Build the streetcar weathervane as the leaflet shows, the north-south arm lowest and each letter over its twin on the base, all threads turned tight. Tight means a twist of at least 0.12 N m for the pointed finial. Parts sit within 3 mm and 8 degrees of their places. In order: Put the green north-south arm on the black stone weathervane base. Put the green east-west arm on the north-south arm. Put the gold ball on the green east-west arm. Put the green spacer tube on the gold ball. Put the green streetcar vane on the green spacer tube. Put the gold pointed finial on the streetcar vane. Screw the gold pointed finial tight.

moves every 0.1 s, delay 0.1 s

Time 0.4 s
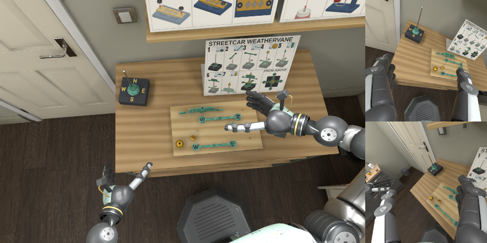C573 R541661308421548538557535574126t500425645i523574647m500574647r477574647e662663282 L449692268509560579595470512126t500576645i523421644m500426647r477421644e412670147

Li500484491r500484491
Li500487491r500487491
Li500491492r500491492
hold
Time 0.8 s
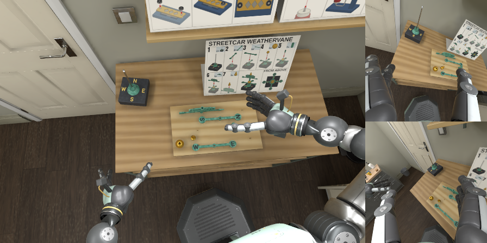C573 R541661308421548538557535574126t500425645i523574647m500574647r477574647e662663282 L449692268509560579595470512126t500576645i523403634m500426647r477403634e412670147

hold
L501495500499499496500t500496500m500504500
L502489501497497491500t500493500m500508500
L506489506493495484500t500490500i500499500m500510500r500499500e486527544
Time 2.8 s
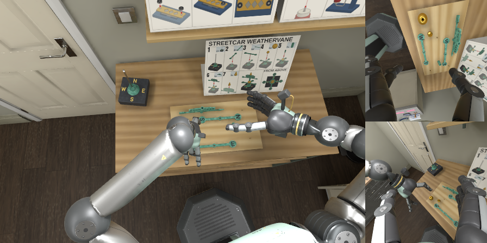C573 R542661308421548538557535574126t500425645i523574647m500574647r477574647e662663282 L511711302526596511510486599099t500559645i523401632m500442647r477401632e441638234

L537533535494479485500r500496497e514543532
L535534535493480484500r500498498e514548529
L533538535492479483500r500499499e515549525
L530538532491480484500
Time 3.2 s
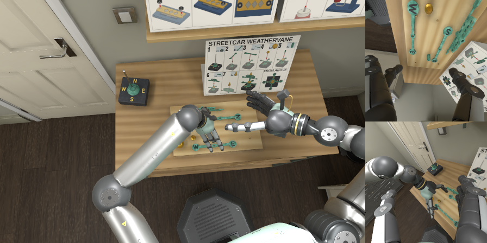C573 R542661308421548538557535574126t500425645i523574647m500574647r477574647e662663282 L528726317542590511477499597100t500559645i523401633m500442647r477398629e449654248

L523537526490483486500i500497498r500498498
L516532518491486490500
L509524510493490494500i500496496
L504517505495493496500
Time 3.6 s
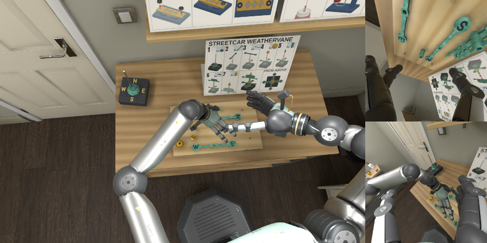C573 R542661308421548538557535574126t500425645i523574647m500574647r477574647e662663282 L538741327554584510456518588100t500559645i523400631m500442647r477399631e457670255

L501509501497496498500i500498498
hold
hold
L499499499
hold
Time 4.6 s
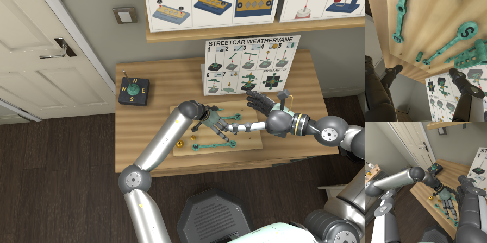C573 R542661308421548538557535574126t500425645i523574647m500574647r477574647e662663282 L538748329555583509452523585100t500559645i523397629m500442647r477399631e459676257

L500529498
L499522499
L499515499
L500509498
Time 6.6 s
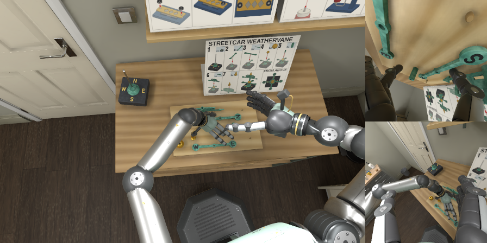C573 R542661308421548538557535574126t500425645i523574647m500574647r477574647e662663282 L538763327555583509452522585100t500560645i523397629m500442647r477399631e459685256

L502500480
L501500478
L501499477
L501499480t500498501
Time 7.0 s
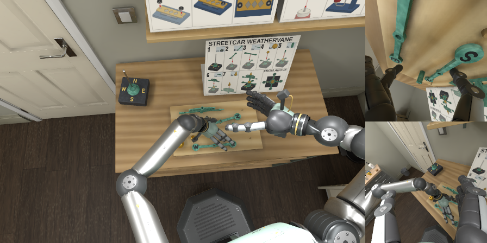C573 R542661308421548538557535574126t500425645i523574647m500574647r477574647e662663282 L539764320555583510452522585101t500561645i523397629m500442647r477399631e454687254

L501499483
L501500487
L501500491
L500498495
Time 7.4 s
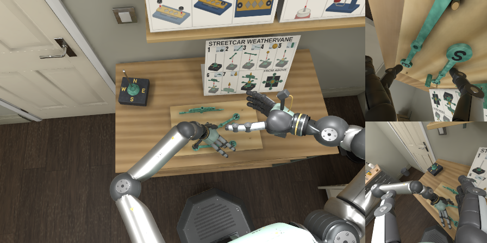C573 R542661308421548538557535574126t500425645i523574647m500574647r477574647e662663282 L539763313555583510452522585100t500560645i523397629m500442647r477399631e449688251

L500496499
L500492501t500498500
L499488501t500499500
L499490500t500500499
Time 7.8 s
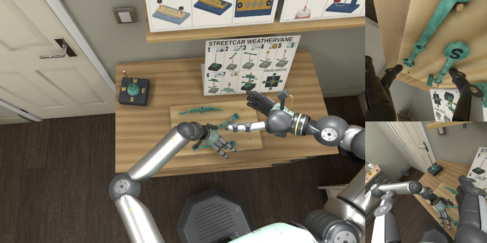C573 R542661308421548538557535574126t500425645i523574647m500574647r477574647e662663282 L540763312555583509452522585100t500559645i523397629m500442647r477399631e449687251

L500495499
Lt500501500
Lt500501500
Lt500500501r500498498
L499499502500500501500t500496500m500504500
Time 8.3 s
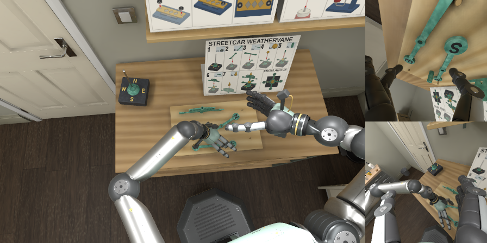C573 R542661308421548538557535574126t500425645i523574647m500574647r477574647e662663282 L540760313555583509452522585100t500560645i523397629m500442647r477399631e449686251

L498498507500502504500t500492500m500507500
L498498513500504509500t500489500m500510500r500498498
L497499518500505514500t500490500m500511500
L498502517500506517500m500512495
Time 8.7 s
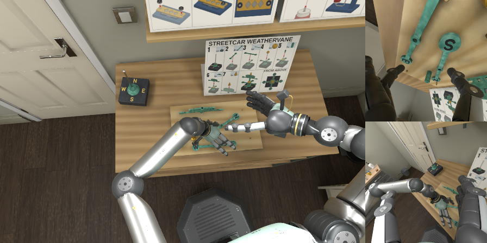C573 R542661308421548538557535574126t500425645i523574647m500574647r477574647e662663282 L539759316550586507454519586088t500554645i523397629m500448647r477399631e454682254

L499504513501507517500t500495500m500512491
L499506507501505513500t500495498m500512487
L498507502500502506500t500493494m500510488
L498506500t500492491m500510492
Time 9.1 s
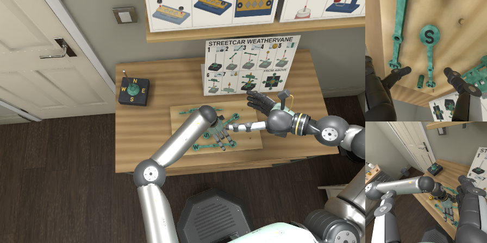C573 R542661308421548538557535574126t500425645i523574647m500574647r477574647e662663282 L538761322531595504458510590068t500548645i523397629m500462641r477400631e471675261

Lt500491488m500510496
Lt500491488m500510499
Lt500491491m500505499
Lt500492495m500505500
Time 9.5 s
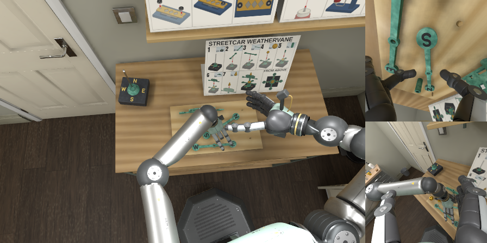C573 R541661308421548538557535574126t500425645i523574647m500574647r477574647e662663282 L538763323529596504459509591043t500536634i523397629m500475631r477400631e473675261

Lt500494499
Lt500494500
Lt500494501
Lt500496500i500501501m500502499r500498498
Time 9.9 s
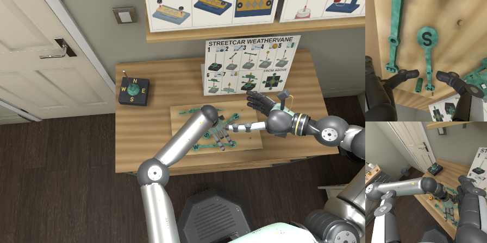C573 R542661308421548538557535574126t500425645i523574647m500574647r477574647e662663282 L538763323529596504459509591031t500528628i523397629m500479631r477400631e473675261

L500501499500497501500t500492498i500504504m500511495r500500499
L501503499500494501500t500498500i500500501m500499500r500498498
L502507499500492500500t500498499m500502499e501504501
L502509498500491499500t500500501m500494502
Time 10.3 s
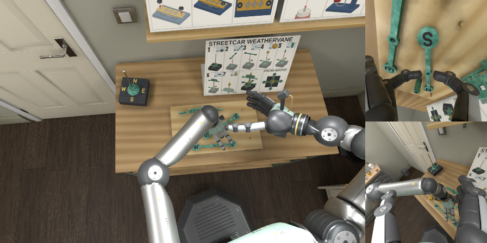C573 R542661308421548538557535574126t500425645i523574647m500574647r477574647e662663282 L538764323528596505454508589018t500522628i523399630m500486628r477402633e473676261

L501509498501493500500i500499499
L499508499r500496496
L499505499500499500500m500499501
L500503499i500498498
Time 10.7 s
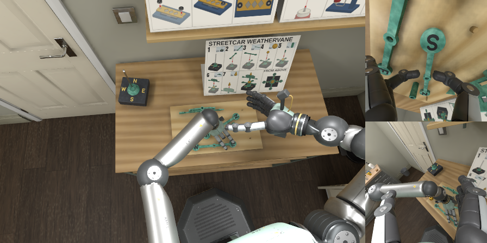C573 R542661308421548538557535574126t500425645i523574647m500574647r477574647e662663282 L539768323527596508446508584024t500522629i523399631m500480630r477401632e473678261

hold
hold
hold
L499500498
L499501499
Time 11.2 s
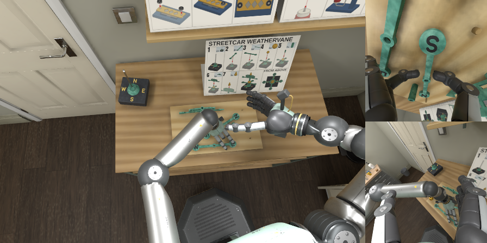C573 R542661308421548538557535574126t500425645i523574647m500574647r477574647e662663282 L539769323527596508446508584024t500522629i523399631m500480631r477401632e473679261

L500501499
L500501499
L499502499
L499502499
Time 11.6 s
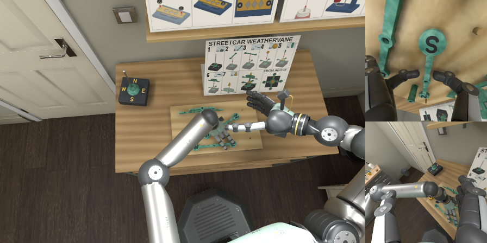C573 R542661308421548538557535574126t500425645i523574647m500574647r477574647e662663282 L539770323527596508446508584024t500521629i523399631m500480631r477401632e473679261

L499499499
hold
L500499498t500501501
hold
hold
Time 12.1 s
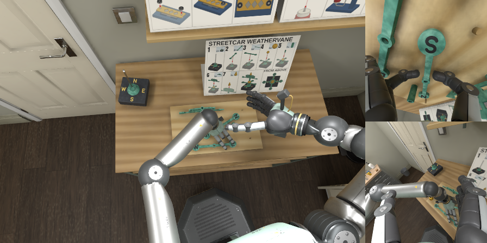C573 R542661308421548538557535574126t500425645i523574647m500574647r477574647e662663282 L539770323527596508446508584024t500521629i523399631m500480631r477401632e473679261

hold
Lt500499500i500498498m500501500r500496497
Lt500496500m500505500
Lt500495500
Lm500505500
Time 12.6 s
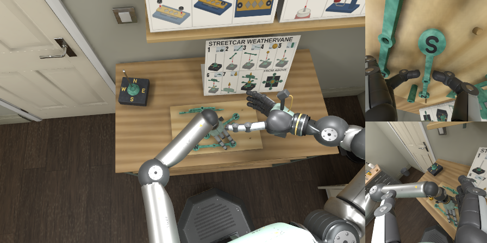C573 R542661308421548538557535574126t500425645i523574647m500574647r477574647e662663282 L539770323527596508446508584022t500521629i523399631m500481631r477399631e473679261

Lt500496500m500505500
Lm500505500
Lt500497500m500505500
Lt500497500m500505500
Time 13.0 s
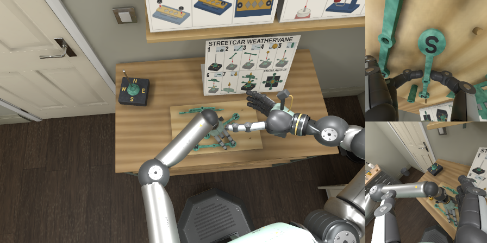C573 R542661308421548538557535574126t500425645i523574647m500574647r477574647e662663282 L539770323527596508446508584011t500516629i523400631m500488631r477397629e473679261

Lt500501500m500505500
Lt500496497i500499499m500508495r500502501
Lt500489492i500501501m500518486r500504504
Lt500482487i500505504m500526477r500506505
Lt500482488i500507505m500525479r500506505
L499497499t500481488i500507506m500527479r500506505
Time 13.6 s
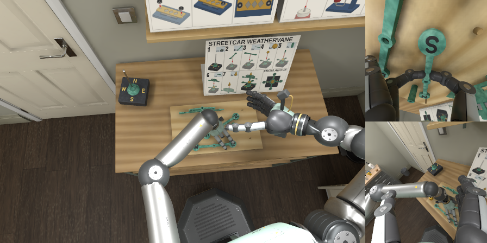C573 R542661308421548538557535574126t500425645i523574647m500574647r477574647e662663282 L539770323527596508446508584006t500515628i523401632m500492630r477400631e473679261

L499495498i500507505r500506505
L499491498t500483489i500507504m500524482r500507505
L499486499t500487491i500507504m500520486r500507505
L500483499t500490494i500507504m500515490r500506504
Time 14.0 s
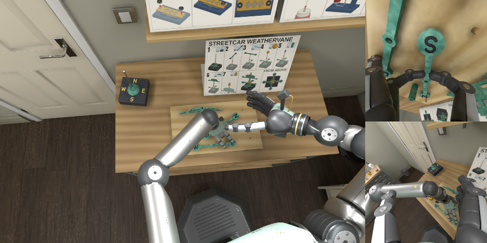C573 R542661308421548538557535574126t500425645i523574647m500574647r477574647e662663282 L539769323527596508446508584005t500514629i523410639m500491630r477407638e473678261

L500482498i500507504m500516489r500505503
L500485498t500487492i500507504m500519487r500502501
L499488499t500485490m500522484
L499492499t500484488m500524481r500501500
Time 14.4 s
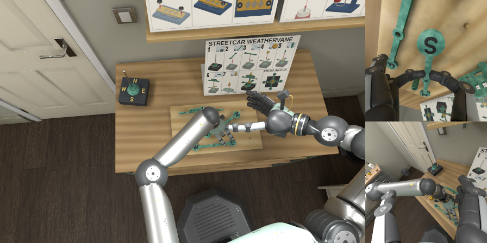C573 R542661308421548538557535574126t500425645i523574647m500574647r477574647e662663282 L539762323527596508446508584005t500514629i523417643m500491631r477414642e472675261

Lt500482487m500526478r500502501
Lt500481486m500527477r500503501
Lr500504502
hold
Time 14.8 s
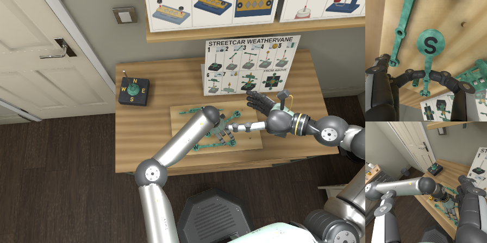C573 R542661308421548538557535574126t500425645i523574647m500574647r477574647e662663282 L539760323527596508446508584005t500514629i523420645m500491631r477415642e472674261

L499495498500499500500r500504502
L498491497500497500500
L496490497501496500500
L496493497
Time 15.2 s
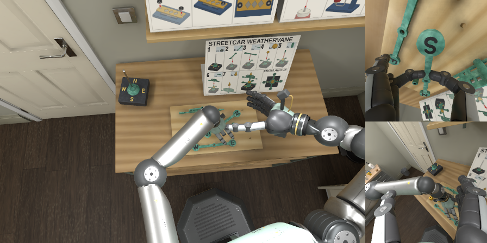C573 R542661308421548538557535574126t500425645i523574647m500574647r477574647e662663282 L538758323527596509444508582005t500514629i523420645m500491631r477420645e471673261

L497495498500499499500
hold
hold
hold
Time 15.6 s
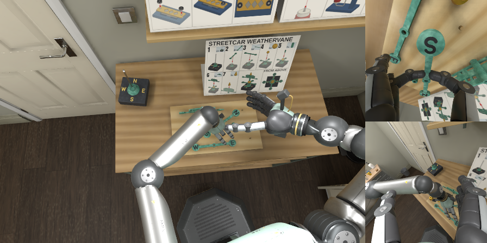C573 R542661308421548538557535574126t500425645i523574647m500574647r477574647e662663282 L537757323527596509442509581005t500514629i523420645m500491631r477421645e469672260

R499497498 L499497498
R499492498e500494501 L499492498e502493501
R499487498e500488500 L499486499e502486501
R499482498e501483500 L499482499e503482501
R500478498e500480500 L500478498e502480501
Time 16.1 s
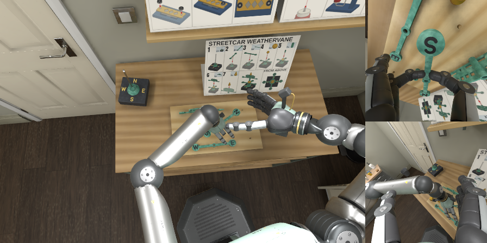C573 R542659308421548538557535574126t500425645i523574647m500574647r477574647e662660282 L537754323527596509442509581005t500514629i523420645m500491631r477421645e469669260

R499472498e498477501 L500472499e502475501
R499474498e497479502 L499474498e502478500
R499479498e499482501 L499479498e502482501
R499481498e500482501 L499480498e502483501
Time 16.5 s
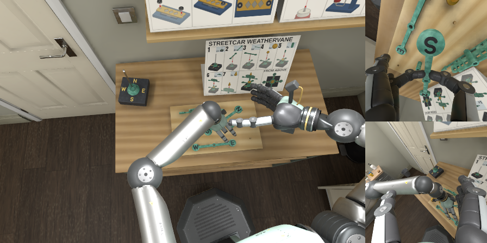C573 R542648308421548538557535574126t500425645i523574647m500574647r477574647e661650282 L537743323527596509442508581005t500514629i523420645m500491631r477421645e469659260

R500478498e500480501 L500478499e502480501
R500476498e500478500 L500476499e502478501
R499477498e500479500 L499477498e502478501
R499479498e500481501 L499478498e502480501
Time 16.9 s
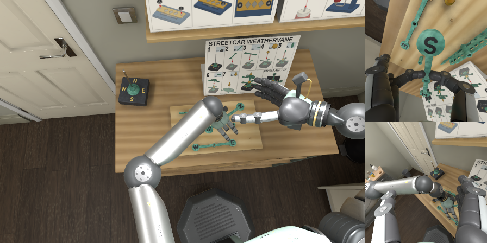C573 R542638308421548538557535574126t500425645i523574647m500574647r477574647e661641282 L537734323527596509442509581005t500514629i523420645m500491631r477421645e469650260

R499477498e499480501 L499477498e502479501
R499477498e499479501 L499477498e502479501
R499478498e500479500 L499477498e502479501
R499478498e500480500 L499478498e503479501
